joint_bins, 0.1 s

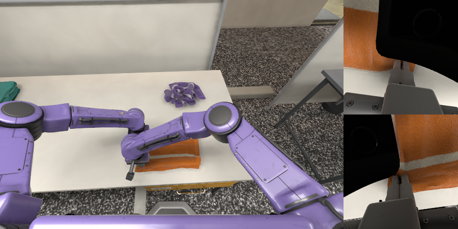R joints 83 -16 57 76 -71 -68 110, 347 145 799, 1 0 -100, 5 -100 0, 5. L joints 88 33 55 95 -79 -64 -95, 468 154 799, 0 0 -100, -5 100 0, 3. Torso joints 815. Base. Head 0 54. Camera 121 0 1522, 58 0 -81, 0 -100 0

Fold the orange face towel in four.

128 128 128 129 128 128 128 18 128 127 128 128 128 128 128 0 128 128 128 128 128 128
